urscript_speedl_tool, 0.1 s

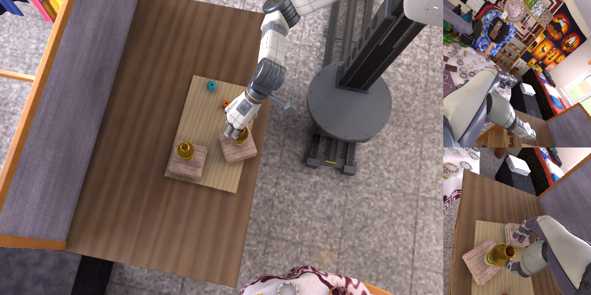R 79 1179 389, -1 100 1, -70 0 -71, 46, tips 15 16 125, 24 78 126, 6 77 125, -10 40 66, -21 40 59. L 621 857 244, -98 20 -6, -6 2 100, 96, tips 15 12 123, 21 -106 124, 4 -106 125, -13 -107 122, -28 -104 102. Camera 1409, 2 96 26, 100 -2 0

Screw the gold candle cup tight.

speedl(in_tool([0.004, -0.004, 0.003, -0.02, -0.01, -1.69]), a=5) # right
rq_move(158) # right
set_thumb([0.000, 0.000, 0.000]) # right
set_index([0.000, 0.000, 0.000]) # right
set_middle([0.000, 0.000, 0.000]) # right
set_ring([0.000, 0.000, 0.000]) # right
set_little([0.000, 0.000, 0.000]) # right
speedl(in_tool([0.000, 0.000, 0.000, 0.00, 0.00, 0.00]), a=5) # left
rq_move(0) # left
set_thumb([0.000, 0.000, 0.000]) # left
set_index([0.000, 0.000, 0.000]) # left
set_middle([0.000, 0.000, 0.000]) # left
set_ring([0.000, 0.000, 0.000]) # left
set_little([0.000, 0.000, 0.000]) # left
